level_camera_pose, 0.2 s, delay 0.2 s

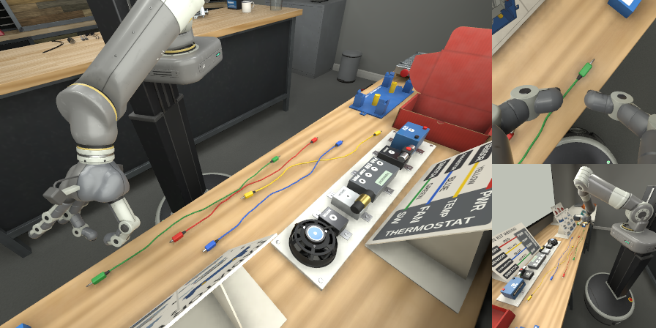R -329 425 251, -16 88 -46, -98 -7 20, 21, tips 0 -24 158, 30 122 159, 0 21 160, -30 122 159. Base. Camera 1356, -4 67 74, 100 5 0
R418606313484588454402493520021t500500500i500500500m500500500r500500500 B500500500

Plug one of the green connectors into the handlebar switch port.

R413610309473589463413493548022i500503497r500503497
